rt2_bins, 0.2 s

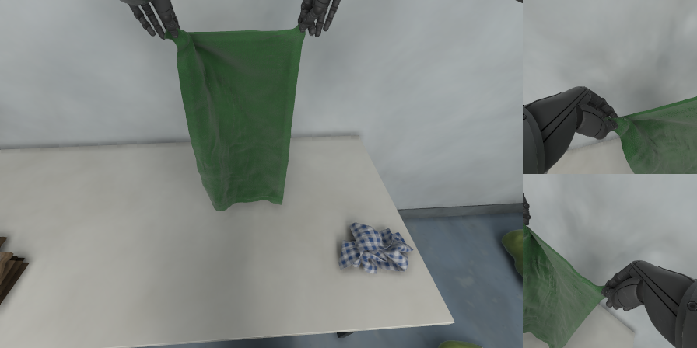R 610 -82 1351, 8 27 -96, 97 21 13, 0, tips 19 45 101, 18 53 108, 4 33 99, -11 38 102, -23 40 92. L 604 156 1351, 33 -13 -93, -90 -35 -27, 0, tips 12 -37 103, 18 -50 106, 4 -49 107, -10 -41 102, -23 -43 92. Base. Head 0 49. Camera 133 0 1500, 66 0 -75, 0 -100 0

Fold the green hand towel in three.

0 128 126 128 128 128 128 255 128 128 128 128 128 128 128 128 128 128 128 128 128 128 128 127 126 128 128 128 128 255 128 128 128 128 128 128 128 128 128 128 128 128 128 128 128 130 134 128 128 128
